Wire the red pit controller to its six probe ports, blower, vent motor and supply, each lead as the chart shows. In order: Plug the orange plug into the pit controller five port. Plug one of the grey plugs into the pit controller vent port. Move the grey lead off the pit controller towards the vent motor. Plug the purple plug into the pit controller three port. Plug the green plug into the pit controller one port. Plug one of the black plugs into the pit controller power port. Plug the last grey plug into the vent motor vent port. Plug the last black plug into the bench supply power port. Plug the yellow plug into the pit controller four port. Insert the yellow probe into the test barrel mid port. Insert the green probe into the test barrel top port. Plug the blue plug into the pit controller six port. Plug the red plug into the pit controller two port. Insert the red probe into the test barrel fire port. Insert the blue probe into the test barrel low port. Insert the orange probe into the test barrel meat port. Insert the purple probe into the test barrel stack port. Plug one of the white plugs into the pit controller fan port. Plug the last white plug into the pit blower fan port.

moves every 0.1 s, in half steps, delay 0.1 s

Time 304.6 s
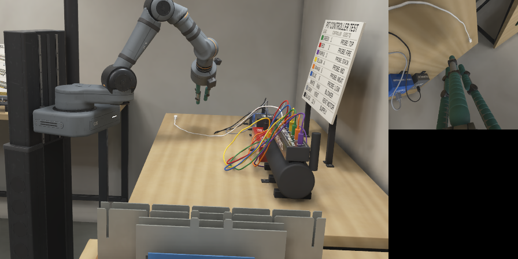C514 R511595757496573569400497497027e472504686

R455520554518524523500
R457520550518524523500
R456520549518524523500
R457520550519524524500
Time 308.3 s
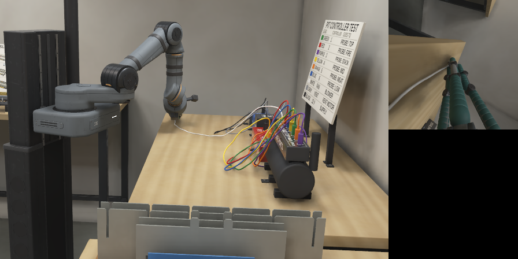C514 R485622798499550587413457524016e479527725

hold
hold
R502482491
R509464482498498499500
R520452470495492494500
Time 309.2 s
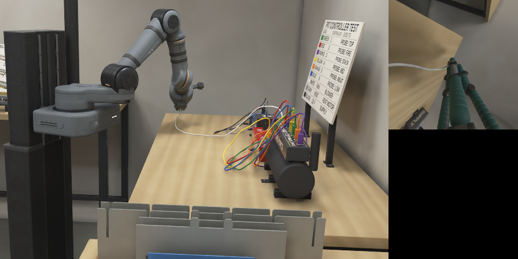C514 R491610790496557582408465519016e476514712

R538472469478478479500
R538472469478478479500
R540474470480480480500
R541474468480478480500
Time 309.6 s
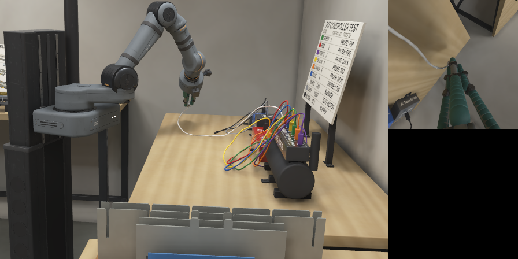C514 R500603783493569572402483507016e473508705

R541474466478478479500
R542472464478478479500
R542472464478478479500
R545474464478478479500
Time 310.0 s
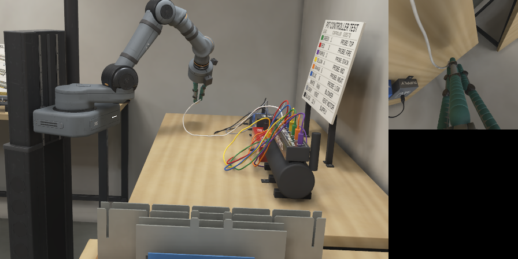C514 R510597776495580559400499492016e472506703

R545474464478478479500
R546474462480478480500
R546474462480478480500
R546474462480480477500
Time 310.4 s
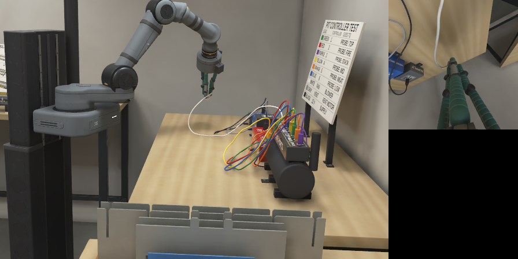C514 R520590768500589546404513474016e473507703

R545474464480480477500
R544474465478478479500
R548476463478478479500
R549478464480480477500
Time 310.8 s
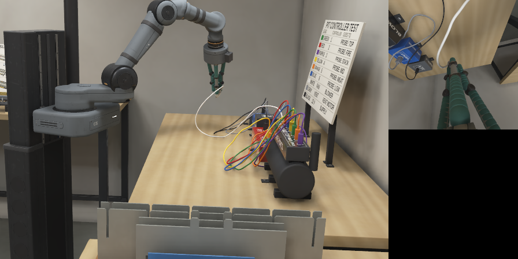C514 R530584760509594532413523456016e474508704

R548478466481480478500
R545480466480480480500
R547482468478478479500
R547484468480478477500
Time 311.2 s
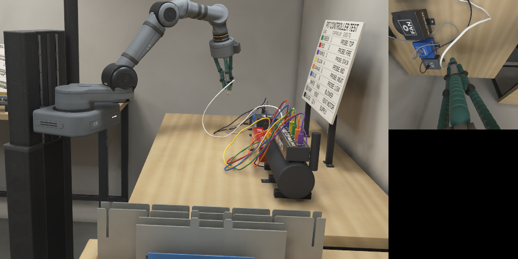C514 R541580752520596520426529439016e476509706

R547486468480480477500
R546490469480480477500
R546494472480480477500
R553498470480480477500
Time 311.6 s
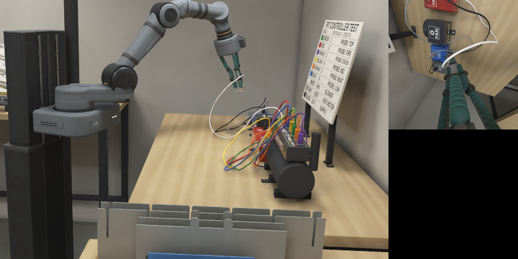C514 R552577745534593510442529424016e476510706

R558502466480480480500
R572516464485484484500
R580532463490488487500
R570548470495494494500
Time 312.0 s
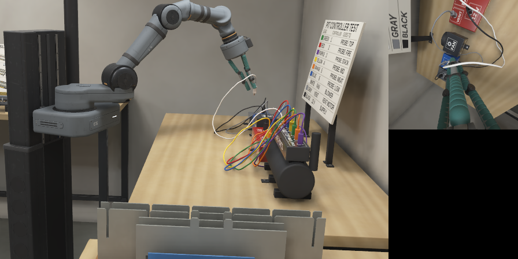C514 R565578738547588503458525413016e480512706

R550552483
R532548494500500497500
R520540497
R510528497
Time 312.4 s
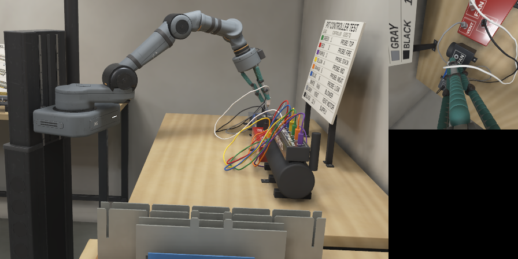C514 R577589734549587502462524411016e488520705

R506518499
R502510501
hold
hold
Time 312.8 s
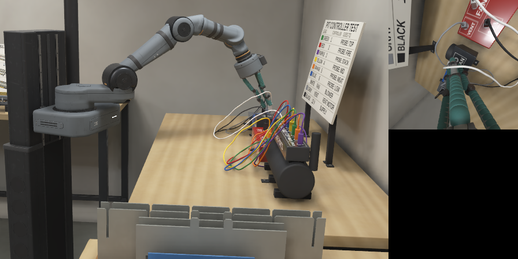C514 R579593733550587502462524411016e489522705

hold
hold
R499502502
R499506502
R499508502
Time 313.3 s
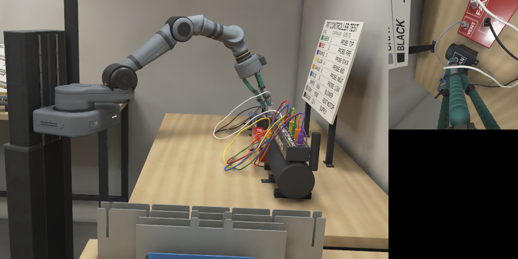C514 R579594734550587502462524411016e489521705

R500510500
R500512500
R500512500
R500510500
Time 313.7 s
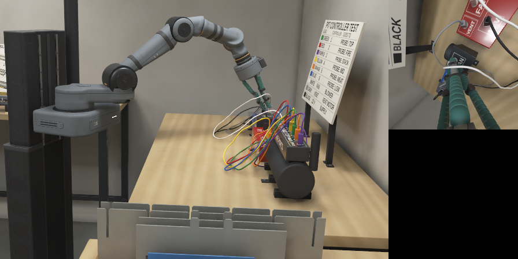C514 R578596734550587502462524411016e490522705

R500510500
R500512500
R500512500
R500514500
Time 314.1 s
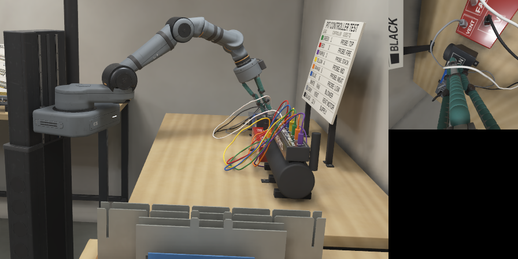C514 R578598734550586502462524411016e490522706

R500518500
R500520500
R500524500
R500528500
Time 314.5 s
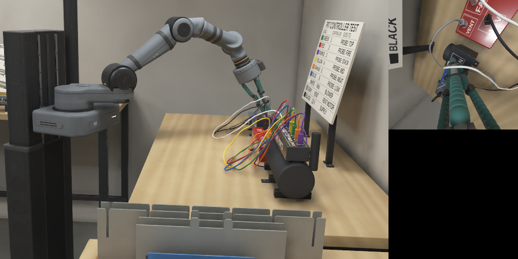C514 R578599734551586502462525411016e490522706

R500528500
R498530499
R498534499
R498538499
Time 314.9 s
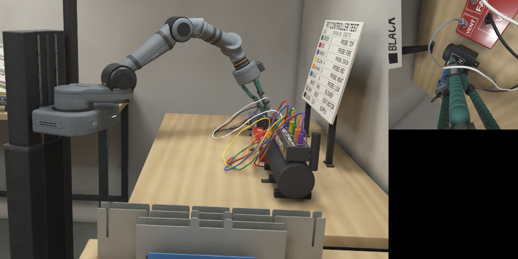C514 R578599734552585503463526411016e490522706

R498544499
R506506502499500502500
hold
hold
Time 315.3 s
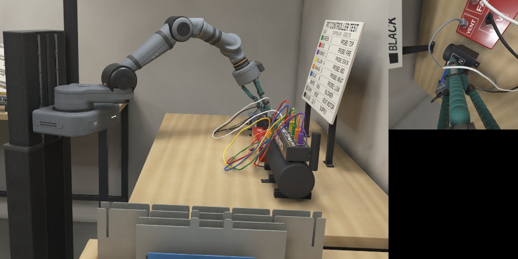C514 R579599734553585502463525411016e489522705

hold
hold
hold
R502502501
hold
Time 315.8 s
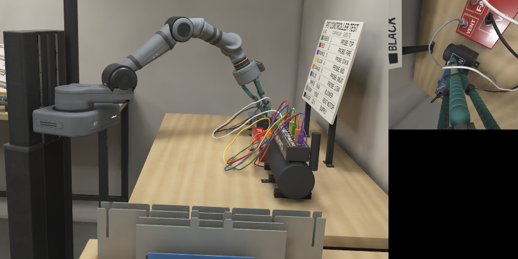C514 R579599734552585502463525411016e489522706

hold
hold
R500500500
hold
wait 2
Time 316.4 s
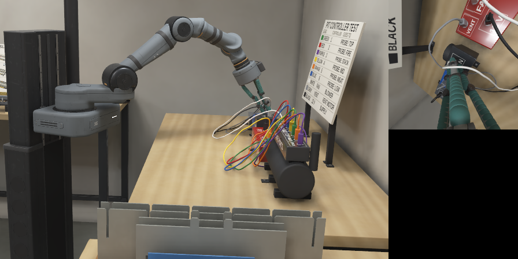C514 R579599734552585502463525411016e489522705

R500500500500500500511
hold
hold
hold
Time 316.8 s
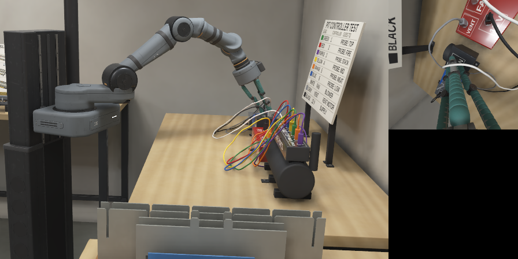C514 R579599734552585502463525411027e489522705

R500500500500500500532
R493488500
R482472501
R466456499
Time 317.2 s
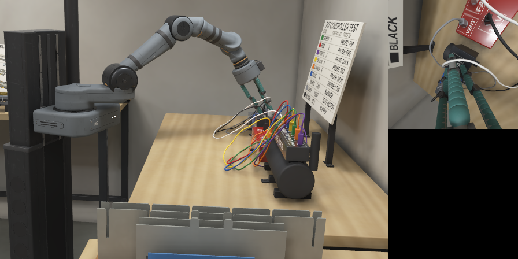C514 R578598734552585502463525411042e489521705

R453444500
R441436498
R430436500
R419442502
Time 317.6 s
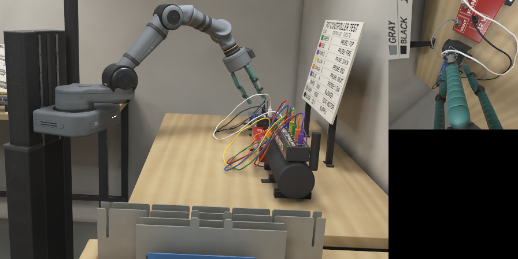C514 R566585734553585503463526411059e479511703

R413450502
R423466502
R436480502
R454492501
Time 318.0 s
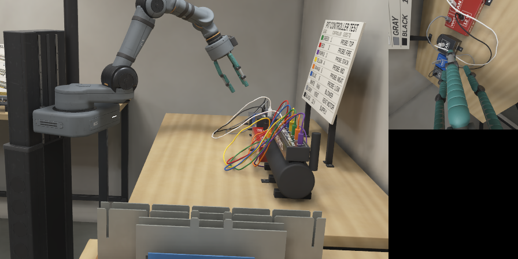C514 R549575734553585503463526411059e464501698

R470496503500500503500
R484498501
hold
hold
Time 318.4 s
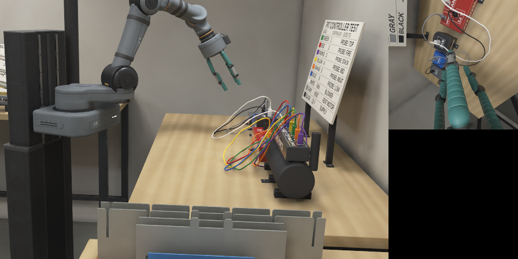C514 R543574734552585503463526411059e459499696

hold
hold
hold
hold
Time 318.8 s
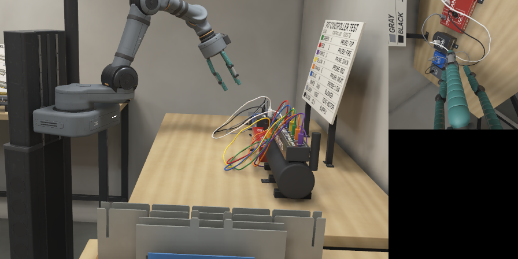C514 R543574734552585503463526411059e459499696

hold
hold
hold
hold
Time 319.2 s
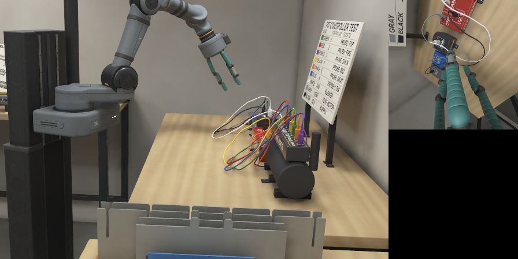C514 R543574734552585503463526411059e459499696

done
